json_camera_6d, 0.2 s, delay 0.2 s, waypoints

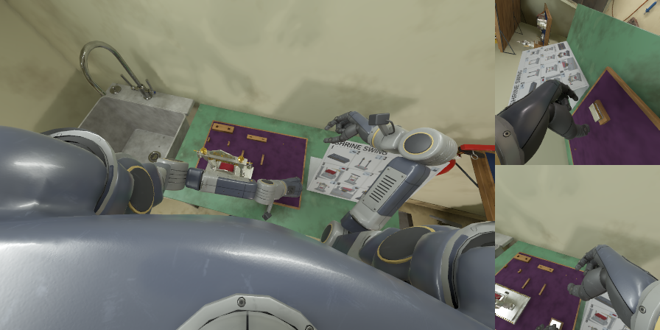R 262 -102 535, -52 20 83, 23 -90 36, 19, tips 15 23 125, 15 70 126, 6 43 74, -10 40 66, -21 39 60. L 185 92 740, 9 -15 98, -98 -19 6, 37, tips 15 -11 125, 15 -83 125, 6 -44 74, -10 -40 66, -22 -39 59. Base. Head 13 68. Camera 824, 0 -37 -93
{"right": {"position": [0.262, -0.102, 0.535], "rotation": [-0.819, -0.381, -0.428, 0.231, -0.903, 0.362], "gripper": 0.019, "thumb": [0.015, 0.023, 0.125], "index": [0.015, 0.070, 0.126], "middle": [0.006, 0.043, 0.074], "ring": [-0.010, 0.040, 0.066], "little": [-0.021, 0.039, 0.060]}, "left": {"position": [0.185, 0.092, 0.740], "rotation": [-0.181, 0.969, 0.169, -0.979, -0.194, 0.063], "gripper": 0.037, "thumb": [0.015, -0.011, 0.125], "index": [0.015, -0.083, 0.125], "middle": [0.006, -0.044, 0.074], "ring": [-0.010, -0.040, 0.066], "little": [-0.022, -0.039, 0.059]}, "base": [0.000, 0.000, 0.000], "head": [0.233, 1.192]}

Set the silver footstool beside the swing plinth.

{"right": {"position": [0.262, -0.103, 0.535], "rotation": [-0.819, -0.381, -0.428, 0.231, -0.903, 0.362], "gripper": 0.019, "thumb": [0.015, 0.023, 0.125], "index": [0.015, 0.069, 0.126], "middle": [0.006, 0.044, 0.074], "ring": [-0.010, 0.040, 0.066], "little": [-0.021, 0.039, 0.059]}, "left": {"position": [0.186, 0.102, 0.748], "rotation": [-0.195, 0.960, 0.203, -0.976, -0.211, 0.061], "gripper": 0.038, "thumb": [0.015, -0.011, 0.125], "index": [0.015, -0.083, 0.125], "middle": [0.006, -0.044, 0.074], "ring": [-0.010, -0.040, 0.066], "little": [-0.021, -0.039, 0.060]}, "base": [0.000, 0.000, 0.000], "head": [0.232, 1.192]}
